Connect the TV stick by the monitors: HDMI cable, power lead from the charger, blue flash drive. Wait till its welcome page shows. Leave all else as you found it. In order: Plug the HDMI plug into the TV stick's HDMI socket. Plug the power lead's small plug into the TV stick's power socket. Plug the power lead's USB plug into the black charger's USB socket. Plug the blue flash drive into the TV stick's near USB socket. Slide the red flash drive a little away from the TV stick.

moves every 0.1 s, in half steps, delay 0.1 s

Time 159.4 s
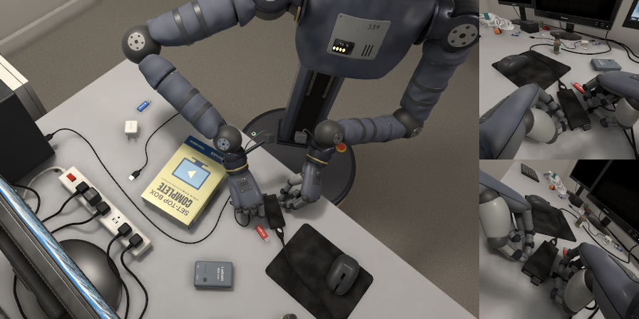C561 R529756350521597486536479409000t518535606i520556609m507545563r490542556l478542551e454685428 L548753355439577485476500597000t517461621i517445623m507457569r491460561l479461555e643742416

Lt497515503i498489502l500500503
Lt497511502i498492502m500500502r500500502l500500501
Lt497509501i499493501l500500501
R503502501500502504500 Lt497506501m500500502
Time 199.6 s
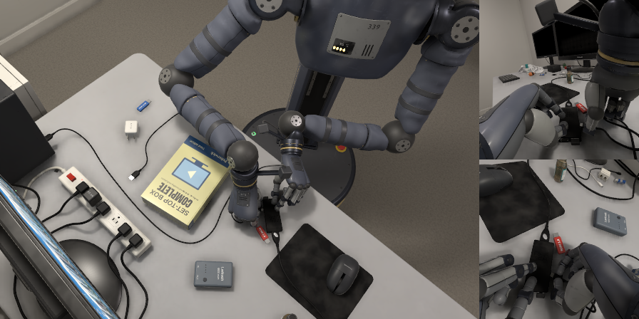C561 R531755349531592525482532407000t517535607i520554609m507545563r490543556l478542551e473716426 L543748351466573440459545579001t516467622i517446626m507457575r490459566l478461560e630735399

L500514500t503473488i507534480m500500497r500500497l501500497
L499514498t504464481i509538472m500500497
L501514497t502473487i507530480m500500497r500500497l501500497
Lt501482492i505523486m500500497r500500497l501500497
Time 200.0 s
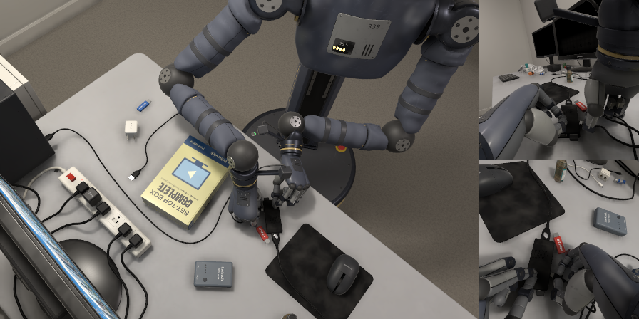C561 R531755349531592525482532407000t517535607i520555609m507545563r490543556l478542551e473716425 L543750351466572440459545579000t517459619i517453624m507457571r490460563l479461557e630736400

Rt501507497i500494497 Lt500492496i504516491m500500497
Rt500505498i499496498 Lt499501499i503508496m500500497r500500497l500500498
Rt501506497i500495497m500499501r500499501l501499501 Lt498510502i501499501m500500497r500499497l500500498
Ri501494497 Lt497512503i500497502m500500497l500500498
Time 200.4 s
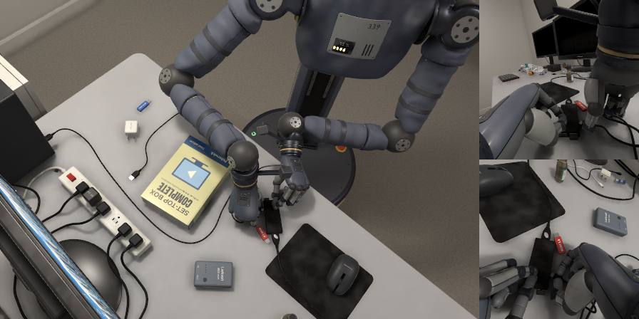C561 R531755349531592525482532407000t517535607i519555609m507545563r490543556l478542551e473716425 L543750351466572440459545579000t518460619i520451625m507456567r490460559l479461554e630736400

Rt501507496i501494496r500500499 L500508500t497509502i498500500m500499498l500499499
Rt501508496i501493496m500500499r500501499l500501499 Li500502499m500499501r500499501l500499501
Rm500501499 Lt497507503i500504499m500500503r500500503l500499502
Rt501509495i502492495 Lt497504503i500503499m500501504l500500503
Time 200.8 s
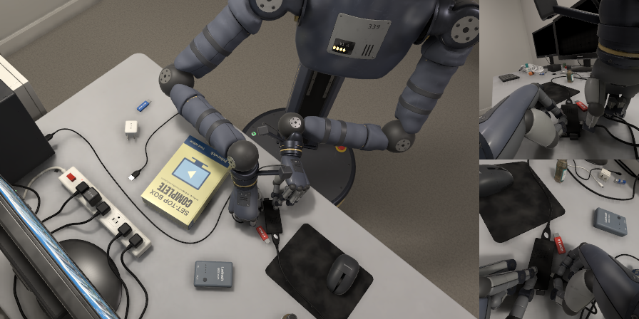C561 R531755349531592525482532407000t517534607i519554609m507544563r490543556l478542551e473716425 L544750351466572440458546579000t518462618i518451625m507456566r490459559l479460553e630736400

R500502500500494500500 Lt497503502i500504498
R500504500500488500500 Lt497507503i501502499r500500501
R502504499500490500500 Lm500500501r500500501l501500501
R502504499500494500500t501509496i500493496 Lr500500501
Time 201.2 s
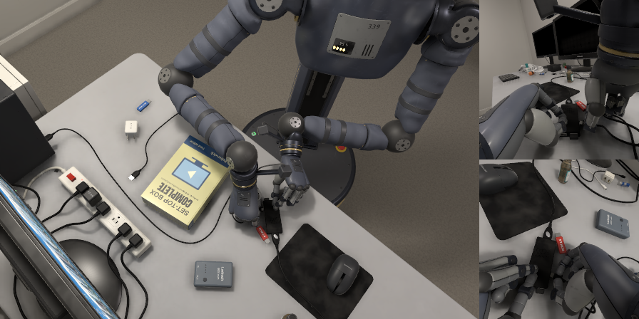C561 R531755349529592526487531406000t518535607i520554608m507545563r490543556l478542551e473716425 L543750351466572440459546579000t518460619i519450625m507457570r490459562l478460556e630736400

Rt501509495i500492495 Lm500500501
R501504502
R501504502
R501502502 Lr500501501
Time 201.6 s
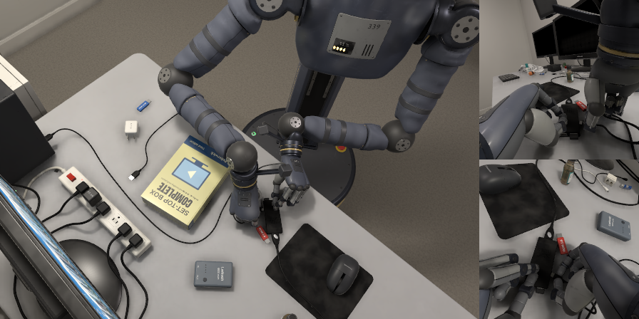C561 R531755349529592526488531406000t517534607i519554608m507545563r490543556l478542551e473715425 L543750351466572440459545579000t518460619i519450625m507457570r490459562l479460556e630736400

hold
hold
R503500501
hold
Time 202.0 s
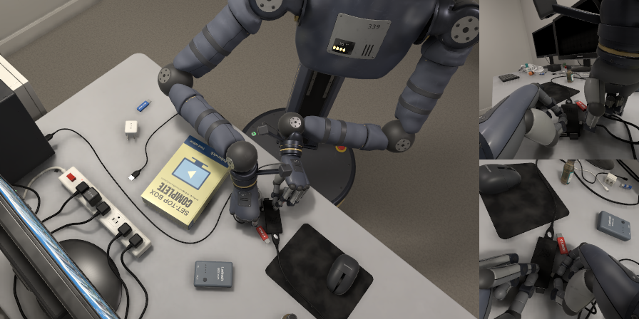C561 R531755350529592527488531406000t517535607i519555608m507545563r490543556l478542551e473715425 L543750351466572440459545579000t518460619i519450625m507457570r490460563l479460557e630736400

hold
hold
hold
R503502501
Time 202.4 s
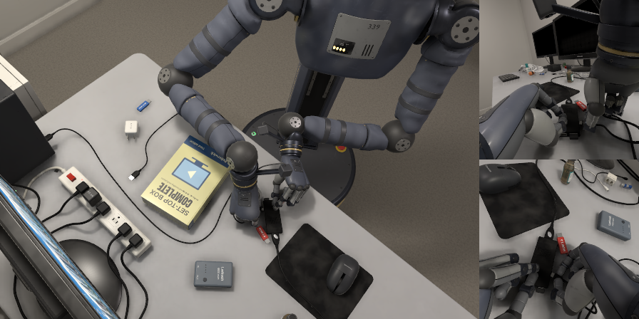C561 R531755350529592527488531406000t517535607i519555608m507545563r490543556l478542551e473715425 L543750351466572440459545579000t518460619i519450625m507457570r490460563l479460557e630736400

hold
hold
hold
hold
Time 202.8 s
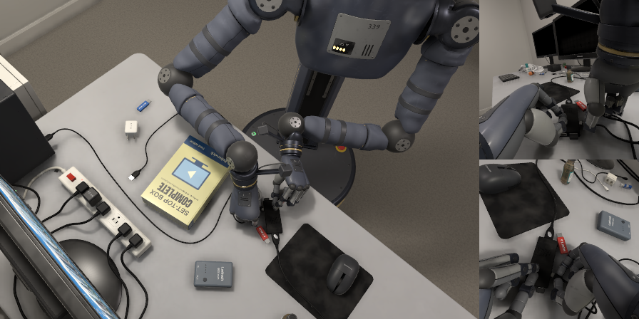C561 R531755350529592527488531406000t517535607i519555608m507545563r490543556l478542551e473715425 L543750351466572440459545579000t518460619i519450625m507457570r490460563l479460557e630736400

hold
hold
hold
hold
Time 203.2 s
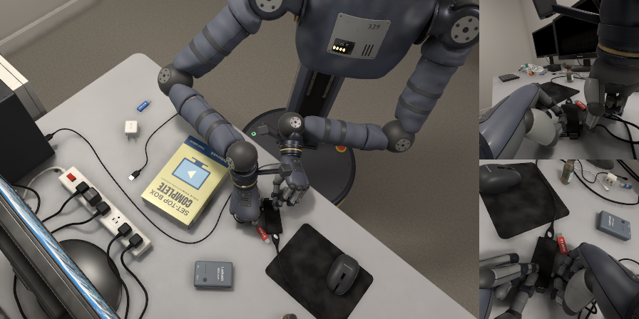C561 R531755350529592527488531406000t517535607i519555608m507545563r490543556l478542551e473715425 L543750351466572440459545579000t518460619i519450625m507457570r490460563l479460557e630736400

hold
hold
hold
hold
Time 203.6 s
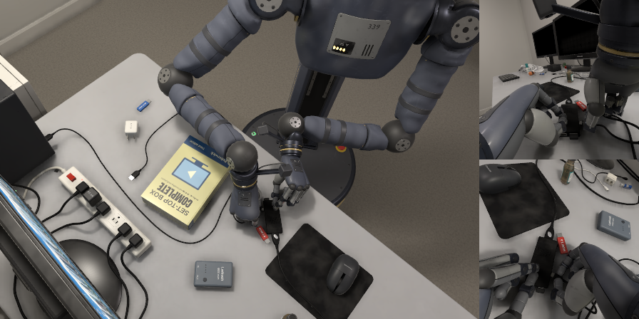C561 R531755350529592527488531406000t517535607i519555608m507545563r490543556l478542551e473715425 L543750351466572440459545579000t518460619i519450625m507457570r490460563l479460557e630736400

Li500503499
hold
Lt497507503
hold
